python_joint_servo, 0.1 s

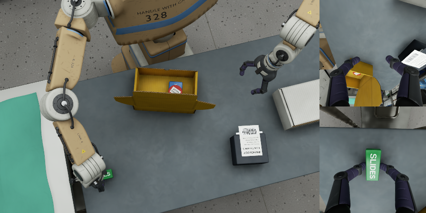R joints 92 40 -124 52 -63 20 -60, 458 -479 17, 0 0 -100, -97 23 0, 29, tips 0 -23 146, 0 22 146. L joints 105 33 -103 101 -66 16 -17, 404 162 146, -1 -29 -96, 100 2 -1, 64, tips 0 41 146, 0 -40 147. Torso joints 514. Base. Camera 592 -295 1280, -21 11 -97, 44 90 0
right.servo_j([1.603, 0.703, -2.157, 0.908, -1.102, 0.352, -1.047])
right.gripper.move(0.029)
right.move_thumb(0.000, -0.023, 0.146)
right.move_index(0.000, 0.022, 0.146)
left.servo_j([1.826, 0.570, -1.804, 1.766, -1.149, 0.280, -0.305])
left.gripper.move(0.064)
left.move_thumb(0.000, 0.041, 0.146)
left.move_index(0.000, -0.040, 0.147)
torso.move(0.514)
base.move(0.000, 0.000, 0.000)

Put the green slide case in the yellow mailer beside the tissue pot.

right.servo_j([1.641, 0.715, -2.155, 0.933, -1.134, 0.350, -1.049])
right.gripper.move(0.014)
right.move_thumb(0.000, -0.011, 0.142)
right.move_index(0.000, 0.006, 0.141)
